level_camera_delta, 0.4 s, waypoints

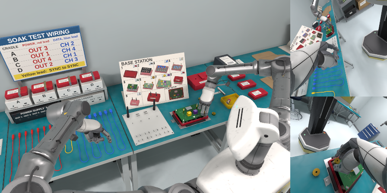R 342 944 975, -2 100 1, -48 0 -88, 26, tips 15 29 134, 26 72 135, 7 72 135, -11 44 71. L -224 767 599, -12 99 -8, -80 -15 -59, 0, tips 27 -85 102, 31 -119 131, 6 -44 70, -11 -41 63. Base. Camera 998, -1 65 76, 100 1 0

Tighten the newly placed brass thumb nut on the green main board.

R500500499500398498501t500500500i500499500m500500500r500500500 L500500500t500500500i500500500m501500499r500501501 B500500500
